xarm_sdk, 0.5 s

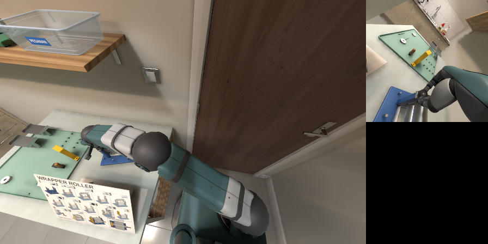R 205 728 160, 11 0 -99, 6 100 1, 7, tips 16 33 124, 15 64 125, 7 44 66. Base. Camera 12 189 803, 59 13 -80, 21 -98 0
arm.set_servo_cartesian([205.1, 727.7, 160.1, 179.6, 6.4, 176.2])
arm.set_gripper_position(58)
arm.move_thumb(15.6, 32.6, 123.7)
arm.move_index(14.9, 64.2, 125.1)
arm.move_middle(6.9, 44.0, 65.5)
base.move(0.0, 0.0, 0.0)

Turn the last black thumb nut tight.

arm.set_servo_cartesian([207.5, 727.1, 159.9, 179.9, -5.0, 160.4])
arm.set_gripper_position(0)
arm.move_thumb(16.9, 51.5, 116.7)
arm.move_index(19.1, 43.1, 117.1)
arm.move_middle(6.9, 45.0, 62.6)
base.move(0.1, 0.0, 0.0)
